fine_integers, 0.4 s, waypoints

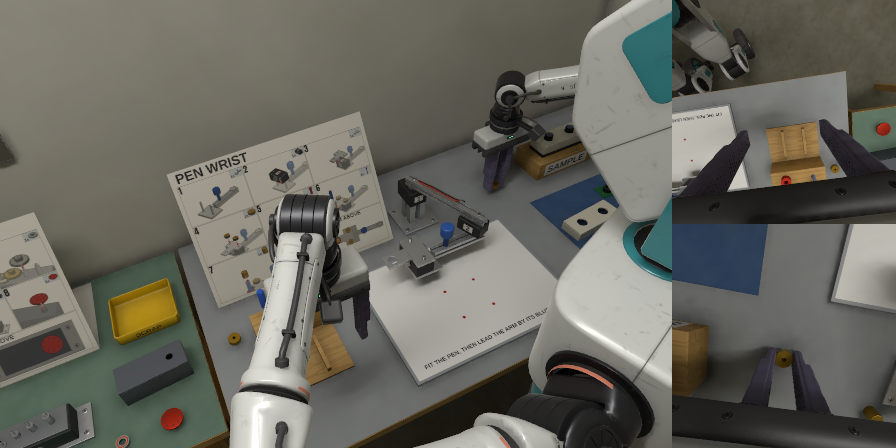R 493 -369 27, 0 0 -100, 31 95 0, 24. L 371 288 218, 0 1 -100, 34 94 1, 102. Base. Camera 32 523 888, 54 -44 -71, -69 -72 -8
49311,-36856,2735,-4911,-31008,-11,2381,37110,28779,21763,-5434,-30929,-123,10202,0,0,0

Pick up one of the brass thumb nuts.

48634,-32975,12473,-4227,-31170,-62,0,37102,28791,21759,-5433,-30932,-121,10202,-28,0,0
